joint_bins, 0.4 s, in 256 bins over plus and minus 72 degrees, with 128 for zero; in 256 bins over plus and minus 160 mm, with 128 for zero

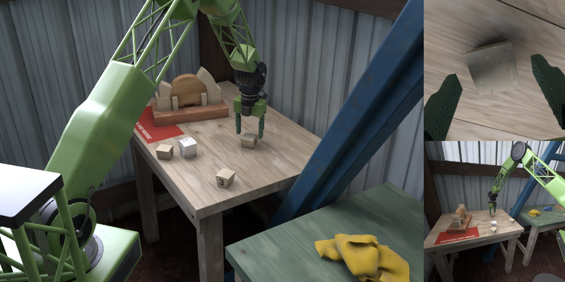R joints 17 47 100 0 33 -8, 850 -244 56, 0 0 -100, -16 -99 0, 78. Torso joints 642. Base. Camera -512 -571 815, 82 29 -49, 31 -95 -4

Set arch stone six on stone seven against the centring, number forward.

128 132 128 128 124 129 158 128 128 128 128
